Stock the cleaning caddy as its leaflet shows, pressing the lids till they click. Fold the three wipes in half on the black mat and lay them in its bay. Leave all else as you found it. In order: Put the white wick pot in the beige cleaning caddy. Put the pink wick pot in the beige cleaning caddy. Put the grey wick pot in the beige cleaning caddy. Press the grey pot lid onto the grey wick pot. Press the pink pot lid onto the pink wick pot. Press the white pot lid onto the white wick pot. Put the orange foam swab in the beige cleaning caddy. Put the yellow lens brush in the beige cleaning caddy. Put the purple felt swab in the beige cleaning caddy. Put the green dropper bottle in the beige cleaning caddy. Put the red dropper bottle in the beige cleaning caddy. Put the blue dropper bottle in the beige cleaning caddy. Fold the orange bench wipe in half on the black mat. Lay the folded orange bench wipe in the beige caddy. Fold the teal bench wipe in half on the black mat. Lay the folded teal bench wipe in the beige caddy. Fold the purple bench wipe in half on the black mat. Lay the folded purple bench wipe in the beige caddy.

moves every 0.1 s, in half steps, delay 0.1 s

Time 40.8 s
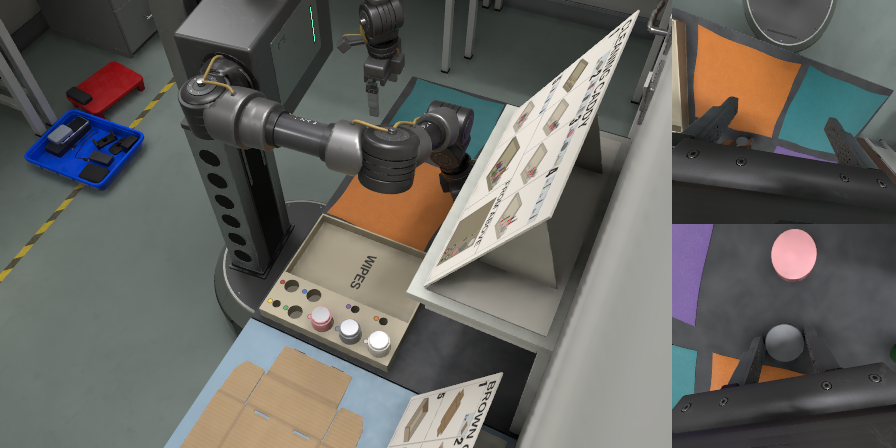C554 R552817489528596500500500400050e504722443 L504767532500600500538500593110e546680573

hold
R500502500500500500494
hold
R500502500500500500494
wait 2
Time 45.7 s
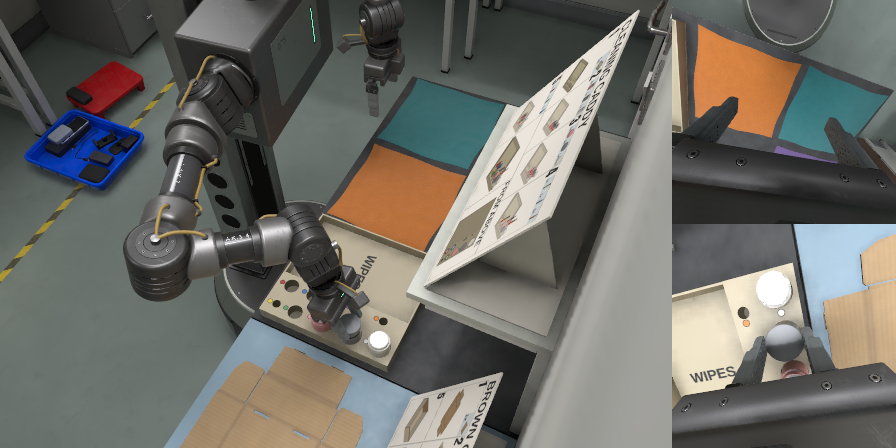C554 R483801404524596488454500411045e412718391 L504767532500600500538500593110e546680574

R500510500
R500508500
R500508500
hold
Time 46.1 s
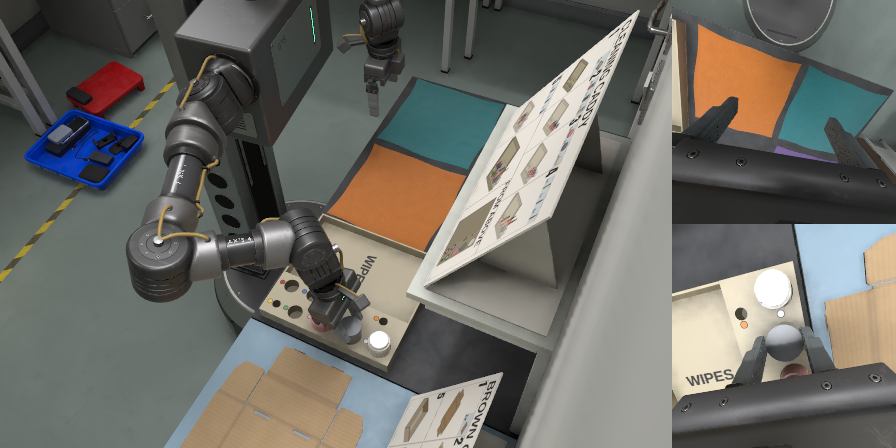C554 R483803404524596487454500411045e412718391 L504767532500600500538500593110e546680574

hold
hold
R500510500
R500512500
R500514500
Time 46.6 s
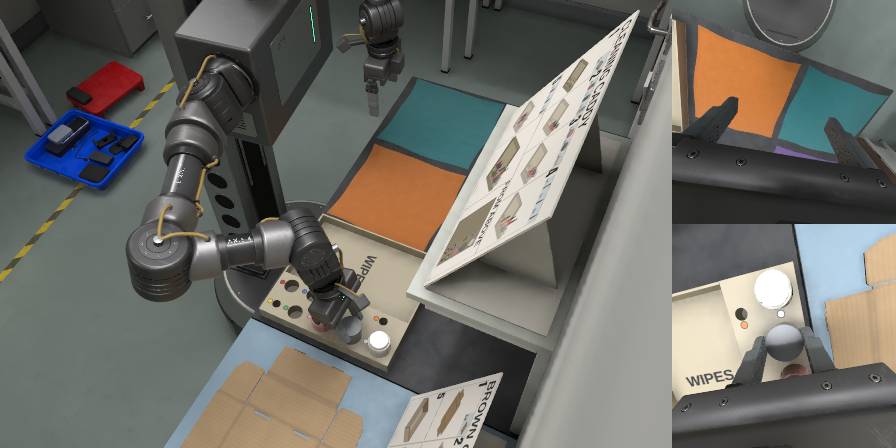C554 R483803404525596487454500411045e412718391 L504767532500600500538500593110e546680574

R500516500
hold
hold
hold
R500516498500500502490
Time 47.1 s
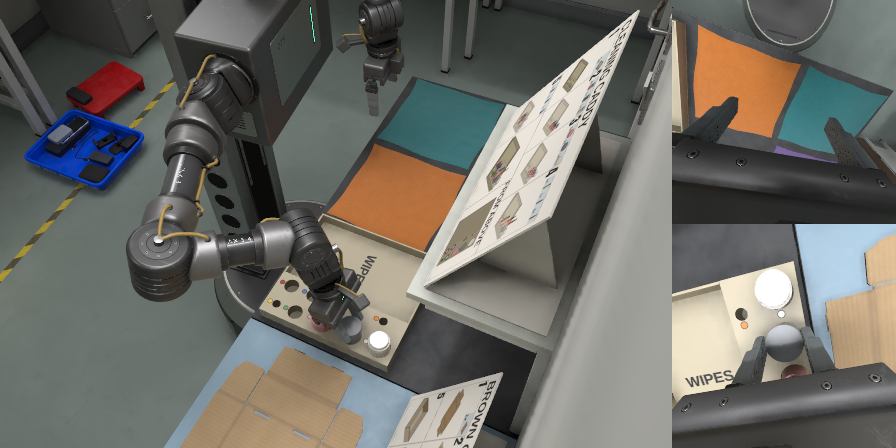C554 R483803404525596487454500411045e412719391 L504767532500600500538500592110e546680574

R500518498
R500520498
R500522498
R500524498
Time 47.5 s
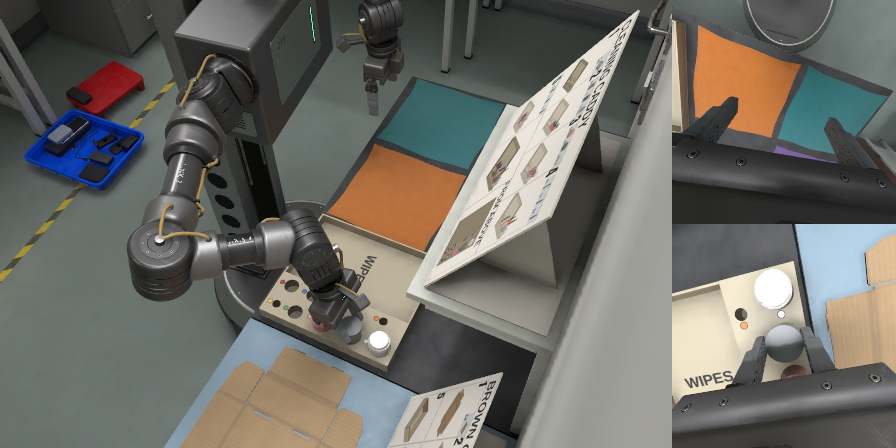C554 R483803404525596486454499411044e413719391 L504767532500600500538500592110e546680574

R502526498
hold
R502524498
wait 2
R500518498
R500512498
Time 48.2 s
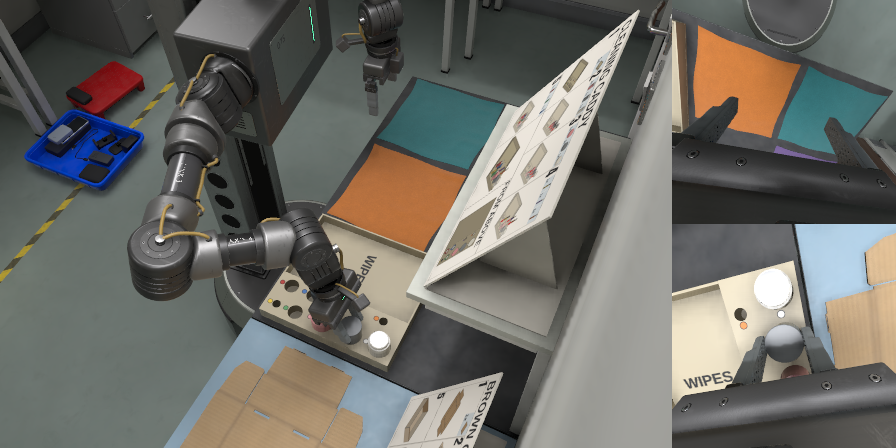C554 R483804404525596486454499411044e413719391 L504767532500600500538500592110e546680573

R500506498
R500500500
R500496500
R500490500
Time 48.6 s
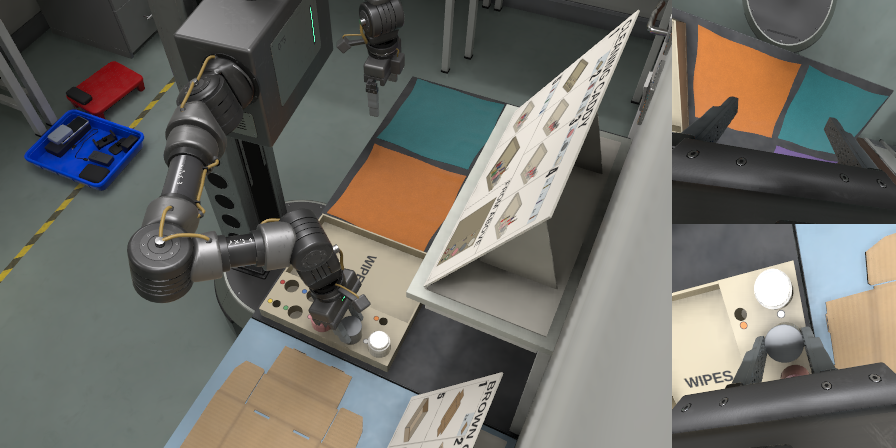C554 R483804404524596487454500411044e413719391 L504767532500600500538500593110e545680574

hold
hold
hold
hold
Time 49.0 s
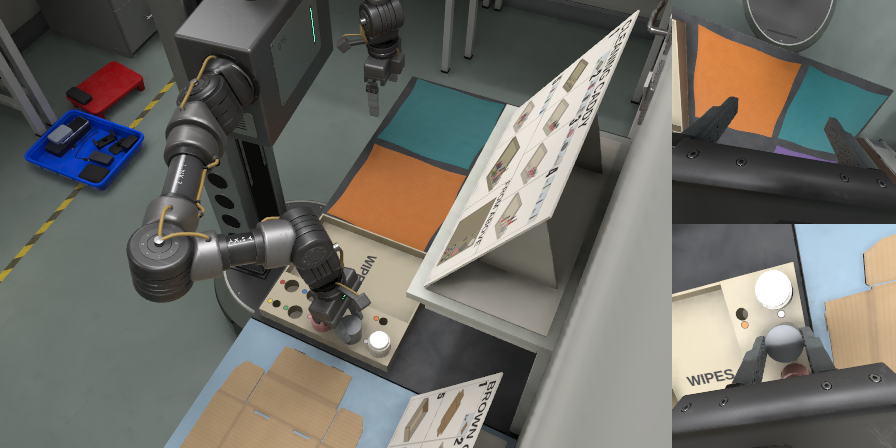C554 R483802404524596487454500411044e413718391 L504767532500600500538500593110e545680574

R500502500
R498506502
R500506502
R500506500
hold
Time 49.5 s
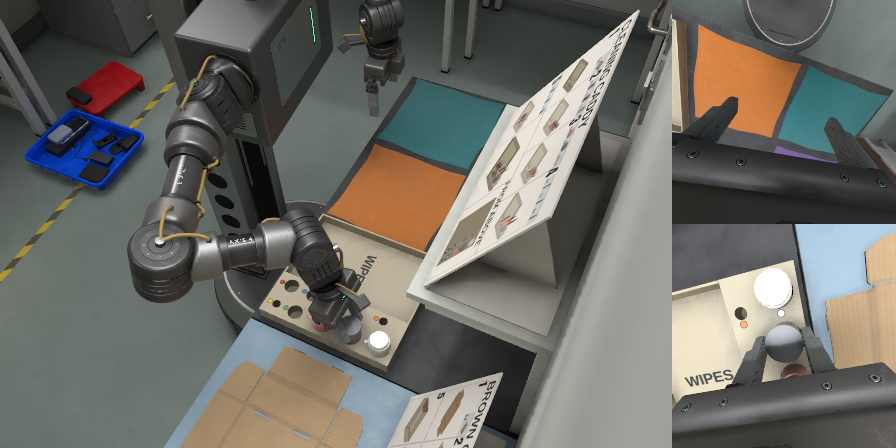C554 R483803404524596487454500411044e413719391 L504767532500600500538500593110e545680574

hold
hold
R500500502500500500518
hold
hold
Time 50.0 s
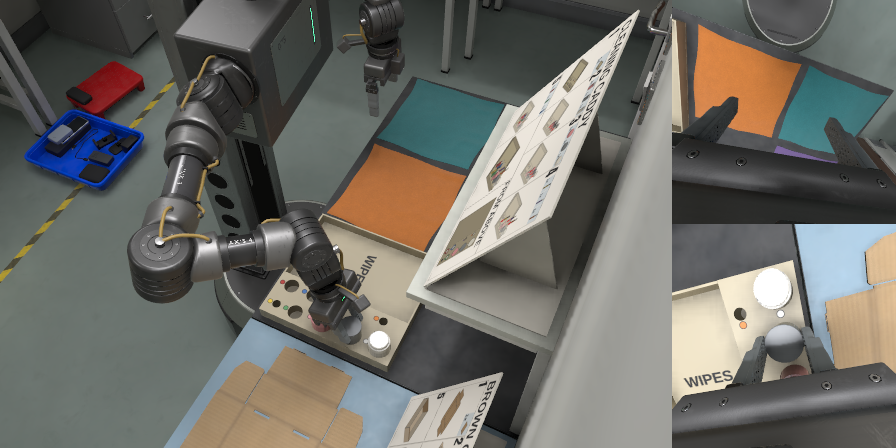C554 R483804404524596487454500411048e413719391 L504767532500600500538500593110e545680574

hold
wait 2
R500490500
R502476500
R504458501
